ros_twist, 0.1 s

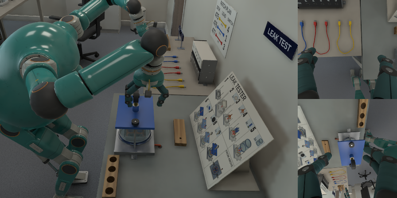R 466 -367 297, -6 24 -97, -100 -1 6, 79, tips 0 -48 146, 12 48 147, -12 48 147. L 502 220 220, 39 -4 -92, -8 -100 1, 126, tips 0 84 140, 12 -83 142, -12 -82 141. Base. Camera 437 -1021 775, 5 81 -58, 100 -2 6

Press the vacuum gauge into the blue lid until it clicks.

right_twist: {linear: {x: 0.004, y: -0.012, z: 0.004}, angular: {x: 0.00, y: 0.00, z: 0.00}}
right_gripper: {position: 0.080}
right_thumb: {thumb_x: 0.000, thumb_y: 0.000, thumb_z: 0.000}
right_index: {index_x: 0.000, index_y: 0.000, index_z: 0.000}
right_middle: {middle_x: 0.000, middle_y: 0.000, middle_z: 0.000}
left_twist: {linear: {x: 0.000, y: 0.000, z: 0.000}, angular: {x: 0.00, y: 0.00, z: 0.00}}
left_gripper: {position: 0.126}
left_thumb: {thumb_x: 0.000, thumb_y: 0.000, thumb_z: 0.000}
left_index: {index_x: 0.000, index_y: 0.000, index_z: 0.000}
left_middle: {middle_x: 0.000, middle_y: 0.000, middle_z: 0.000}
cmd_vel: {linear: {x: 0.000, y: 0.000}, angular: {z: 0.00}}
